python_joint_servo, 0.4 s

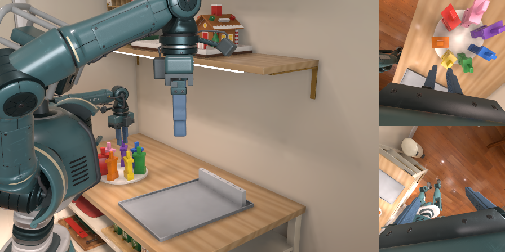R joints -16 145 44 77 -39 110 -153, 388 -283 540, 0 0 -100, 0 -100 0, 110. L joints 92 131 -87 106 -90 94 119, 123 624 193, 0 1 -100, 59 81 0, 24. Torso joints 467. Base. Camera 402 -987 737, 0 96 -28, 100 -1 -1
right.servo_j([-0.282, 2.528, 0.761, 1.349, -0.685, 1.928, -2.674])
right.gripper.move(0.110)
left.servo_j([1.598, 2.286, -1.516, 1.845, -1.577, 1.648, 2.070])
left.gripper.move(0.024)
torso.move(0.467)
base.move(0.000, 0.000, 0.000)

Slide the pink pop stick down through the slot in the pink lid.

right.servo_j([-0.281, 2.528, 0.761, 1.347, -0.684, 1.929, -2.674])
left.servo_j([1.608, 2.231, -1.514, 2.079, -1.548, 1.658, 2.361])
torso.move(0.466)
